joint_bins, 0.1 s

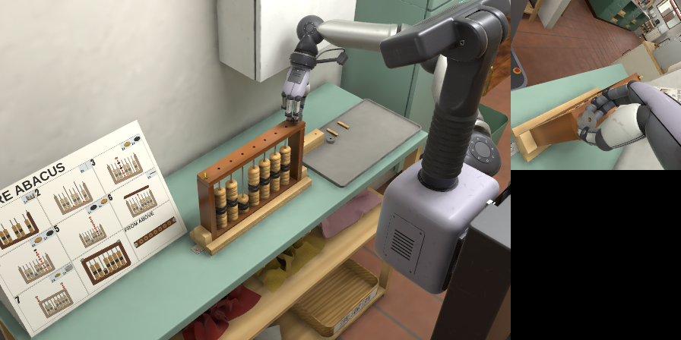R joints 116 45 66 80 -34 -83 -82, 490 -128 225, 0 0 -100, -34 94 1, 18, tips 13 25 104, 20 56 105, 5 54 104, -8 33 53. Torso joints 721. Base. Camera -277 762 1086, 54 -52 -66, -70 -71 0

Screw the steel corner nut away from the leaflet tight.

135 137 123 142 124 147 151 8 128 128 128 128 128 128 128 128 128 128 128 128 128 128 128 128
